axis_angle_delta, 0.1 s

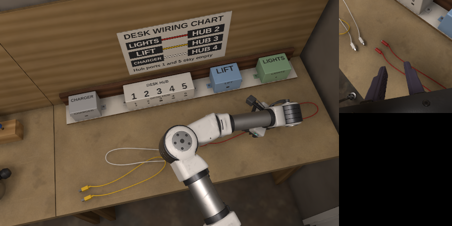R 673 -205 179, 43 39 -82, 72 -70 4, 31. Base. Camera 315 139 1180, 44 -11 -89, -35 -93 -6

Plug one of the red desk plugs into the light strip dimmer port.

position: 2.4 2.2 -2.6; rotation: 0.32 -0.09 0.94 10.1
base: 0.0 0.0 0.0
